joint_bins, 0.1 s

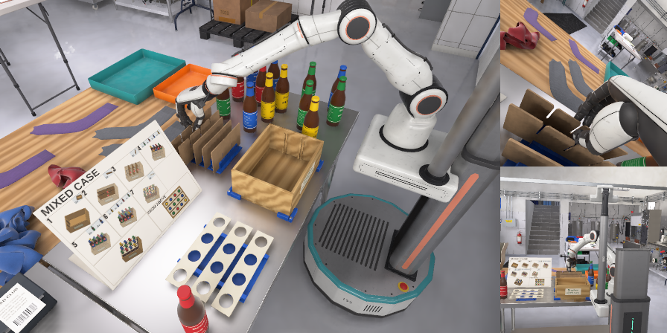R joints -26 44 76 -49 31 50, 799 302 113, 8 -1 -100, 100 -1 8, 13, tips 21 49 176, 33 84 178, 9 84 178, -14 57 94, -31 56 85. Torso joints 522. Base. Camera 137 1034 859, 34 -61 -71, -88 -48 0

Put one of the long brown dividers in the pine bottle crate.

128 128 128 128 128 128 13 128 130 128 128 126 128 128 126 128 128 128 128 128 128 128 128 128 128 128
